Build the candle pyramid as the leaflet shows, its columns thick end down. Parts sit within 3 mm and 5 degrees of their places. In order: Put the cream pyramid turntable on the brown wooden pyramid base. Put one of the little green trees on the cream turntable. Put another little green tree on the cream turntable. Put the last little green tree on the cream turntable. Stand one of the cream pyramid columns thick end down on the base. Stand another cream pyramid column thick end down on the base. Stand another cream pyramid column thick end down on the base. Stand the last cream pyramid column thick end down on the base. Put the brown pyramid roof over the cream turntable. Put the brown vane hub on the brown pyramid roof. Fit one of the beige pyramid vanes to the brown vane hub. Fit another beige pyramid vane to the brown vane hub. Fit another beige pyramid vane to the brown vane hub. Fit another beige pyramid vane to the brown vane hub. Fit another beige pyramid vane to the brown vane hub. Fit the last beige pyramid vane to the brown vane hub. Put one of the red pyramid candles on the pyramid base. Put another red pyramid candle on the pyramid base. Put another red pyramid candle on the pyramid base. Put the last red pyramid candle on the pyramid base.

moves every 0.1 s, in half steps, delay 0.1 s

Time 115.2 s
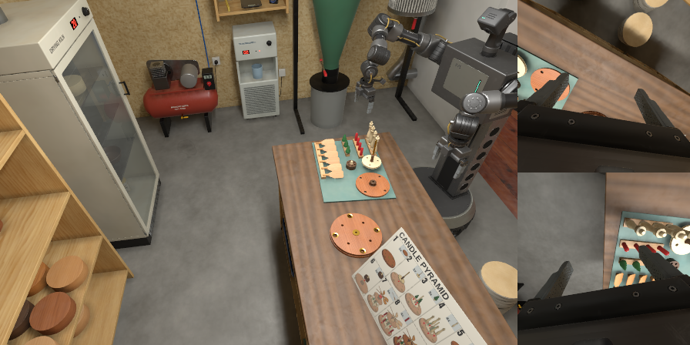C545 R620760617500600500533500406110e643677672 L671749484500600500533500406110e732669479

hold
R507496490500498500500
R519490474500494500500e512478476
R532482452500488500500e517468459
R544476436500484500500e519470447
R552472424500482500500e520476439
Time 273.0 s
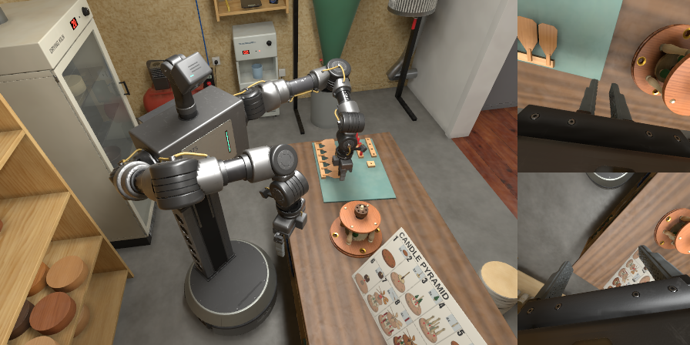C545 R505705381500600500549500587110e445624366 L568768498500600500504500400021e564673553

L475548603500502500500
L476548601500504500500
L478552602
L480556588
L484556568
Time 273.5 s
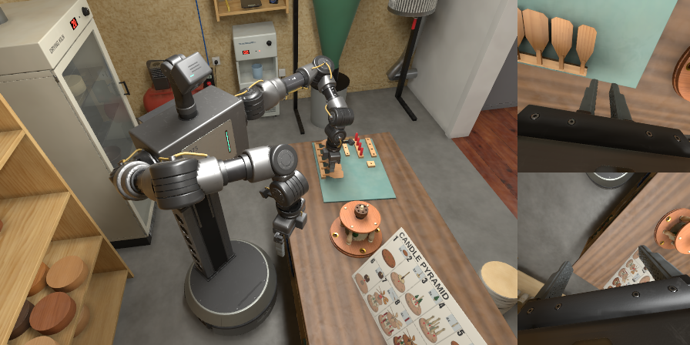C545 R504705381500600500549500587110e445624366 L563780524499600500502500400021e550679575

L491548541
L496536520501502498500
L498520506
L500508500
hold
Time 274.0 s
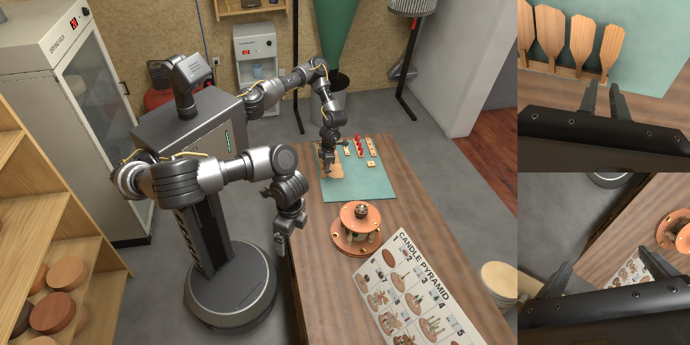C545 R505705381500600500549500587110e445624366 L561791534500600500501500400021e547680578

hold
L498510499
L498520499499500502500
L500530500
L500532500
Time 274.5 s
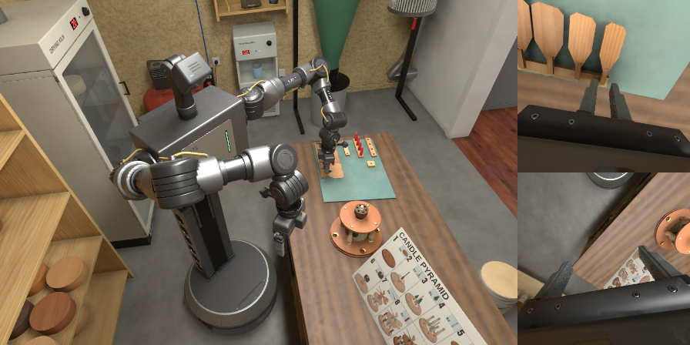C545 R504705381500600500549500587110e445624366 L560793534500600500501500400021e548680577

L499532502
L497528501
L500520500e502510492
L500514500
L500508500
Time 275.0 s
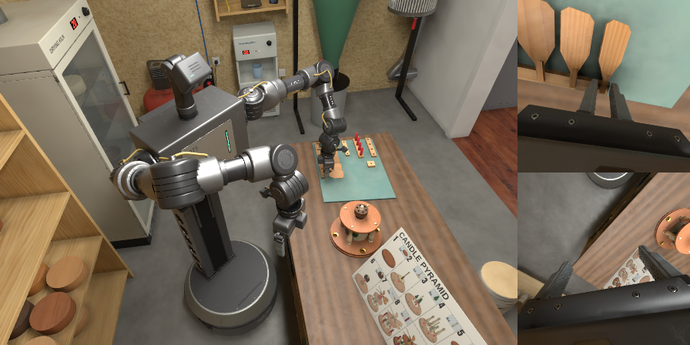C545 R505705381500600500549500587110e445624366 L561800534499600500501500400021e551683573

hold
hold
L500500500500500500479
hold
hold
hold
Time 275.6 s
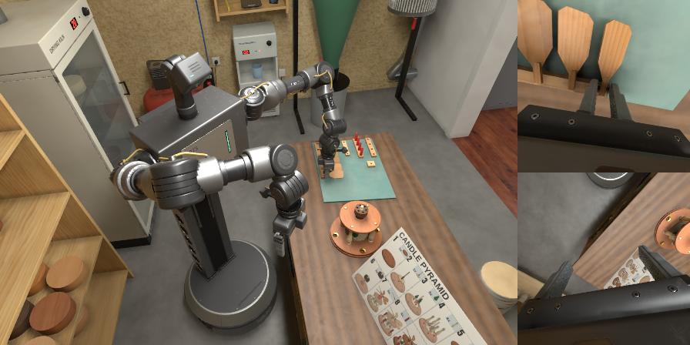C545 R505705381500600500549500587110e445624366 L561801534499600500501500400019e552683573

hold
hold
L498498499
L498490499
L500482500
L500478500
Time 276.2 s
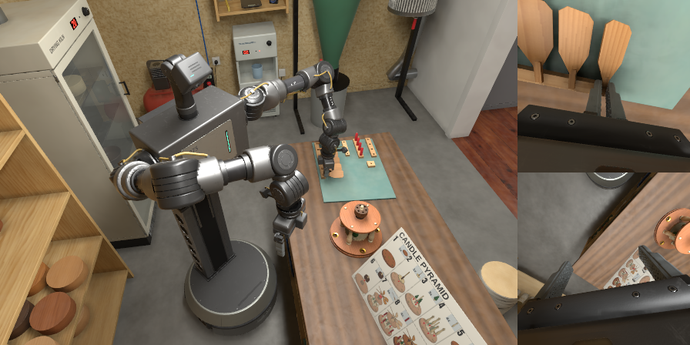C545 R505705381500600500549500587110e445624366 L561800534499600500501500400009e551683573

L498480499
L498488499
hold
hold
hold
L502480494
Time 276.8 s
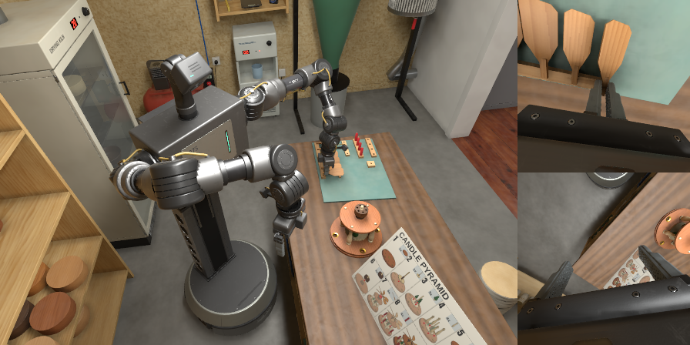C545 R505705381500600500549500587110e445624366 L560797534499600500501500400009e550682575

L504458482
L508440454
L512434428
L519434407
L521438402
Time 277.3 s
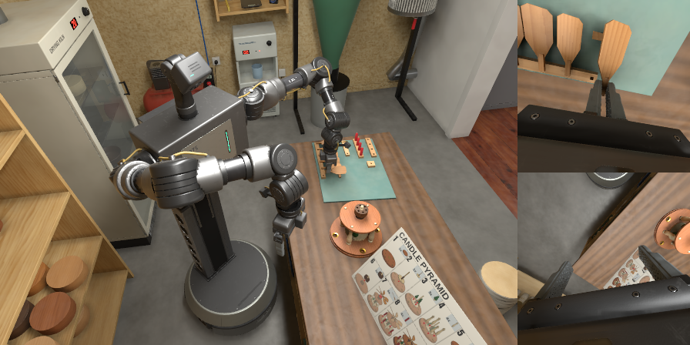C545 R504705381500600500549500587110e445624366 L562787526500600499501499400009e551680574

L522442398
L522442398
L520442399500504500500e548480417
L520442397500510500500
L522444400500530500500
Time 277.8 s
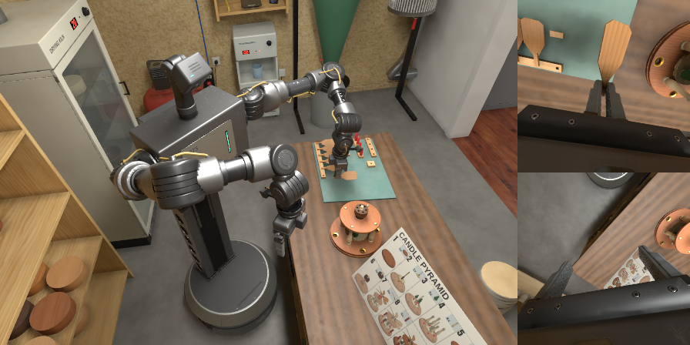C545 R505705381500600500549500587110e445624366 L567772501499600499500499400009e562678557

L519446401500552500500e532462407
L520444399500570500500e529442402
L521444402501578498500e522438404
L520444404501582498500e514440404
L518448403498582499500e506440403
